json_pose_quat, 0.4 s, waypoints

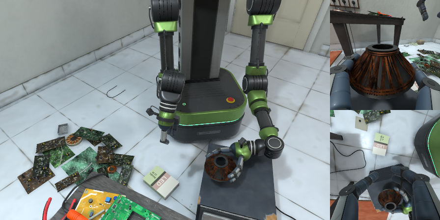R 516 -257 406, -10 6 -99, -87 48 11, 28, tips 0 -23 145, 12 22 147, -12 22 146. L 597 -61 293, 44 -88 -14, -90 -44 -7, 115, tips 0 65 147, 12 -63 149, -12 -71 147. Camera 1101 -309 1063, -75 5 -66, 10 99 -3
{"right": {"position": [0.516, -0.257, 0.406], "rotation": [0.028, 0.509, -0.859, -0.048], "gripper": 0.028, "thumb": [0.000, -0.023, 0.145], "index": [0.012, 0.022, 0.147], "middle": [-0.012, 0.022, 0.146]}, "left": {"position": [0.597, -0.061, 0.293], "rotation": [0.324, 0.629, -0.419, 0.569], "gripper": 0.115, "thumb": [0.000, 0.065, 0.147], "index": [0.012, -0.063, 0.149], "middle": [-0.012, -0.071, 0.147]}}

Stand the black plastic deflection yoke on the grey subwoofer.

{"right": {"thumb": [0.000, -0.023, 0.146], "middle": [-0.012, 0.021, 0.146]}, "left": {"position": [0.603, 0.022, 0.256], "rotation": [0.265, 0.673, -0.385, 0.574], "gripper": 0.100, "thumb": [0.000, 0.035, 0.150], "index": [0.012, -0.040, 0.152], "middle": [-0.012, -0.040, 0.152]}}
